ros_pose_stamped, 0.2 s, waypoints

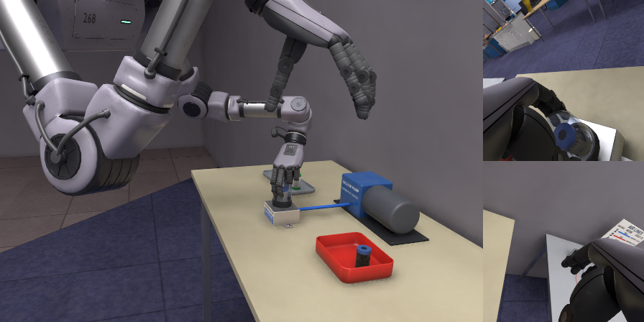R 505 -196 1280, 0 0 -100, 100 0 0, 96, tips 15 -12 123, 26 105 124, 5 106 125, -16 106 122, -40 102 103. L 376 374 945, 1 0 -100, 18 98 0, 50, tips 14 -14 124, 23 -79 125, 5 -79 125, -12 -42 56, -28 -40 51. Base. Camera 548 -719 1354, -25 93 -28, 96 27 1
right_pose: {position: {x: 0.5054, y: -0.1963, z: 1.2797}, orientation: {x: -0.706, y: -0.708, z: -0.002, w: 0.000}}
right_gripper: {position: 0.0960}
right_thumb: {thumb_x: 0.0150, thumb_y: -0.0120, thumb_z: 0.1231}
right_index: {index_x: 0.0259, index_y: 0.1054, index_z: 0.1244}
right_middle: {middle_x: 0.0050, middle_y: 0.1063, middle_z: 0.1253}
right_ring: {ring_x: -0.0161, ring_y: 0.1062, ring_z: 0.1217}
right_little: {little_x: -0.0397, little_y: 0.1020, little_z: 0.1032}
left_pose: {position: {x: 0.3763, y: 0.3735, z: 0.9454}, orientation: {x: 0.092, y: 0.996, z: 0.000, w: 0.007}}
left_gripper: {position: 0.0497}
left_thumb: {thumb_x: 0.0135, thumb_y: -0.0141, thumb_z: 0.1242}
left_index: {index_x: 0.0234, index_y: -0.0789, index_z: 0.1253}
left_middle: {middle_x: 0.0050, middle_y: -0.0786, middle_z: 0.1250}
left_ring: {ring_x: -0.0117, ring_y: -0.0423, ring_z: 0.0558}
left_little: {little_x: -0.0278, little_y: -0.0403, little_z: 0.0506}
base: {forward: 0.0000, left: 0.0000, turn_left: 0.000}

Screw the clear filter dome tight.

right_pose: {position: {x: 0.5047, y: -0.1961, z: 1.2794}, orientation: {x: -0.706, y: -0.708, z: -0.002, w: 0.001}}
left_pose: {position: {x: 0.3751, y: 0.3732, z: 0.9458}, orientation: {x: 0.162, y: 0.987, z: 0.000, w: 0.001}}
left_gripper: {position: 0.0502}
left_thumb: {thumb_x: 0.0141, thumb_y: -0.0135, thumb_z: 0.1242}
left_index: {index_x: 0.0234, index_y: -0.0799, index_z: 0.1253}
left_middle: {middle_x: 0.0050, middle_y: -0.0796, middle_z: 0.1250}
left_ring: {ring_x: -0.0116, ring_y: -0.0423, ring_z: 0.0558}
left_little: {little_x: -0.0275, little_y: -0.0399, little_z: 0.0508}
base: {forward: -0.0001, left: 0.0000, turn_left: 0.000}
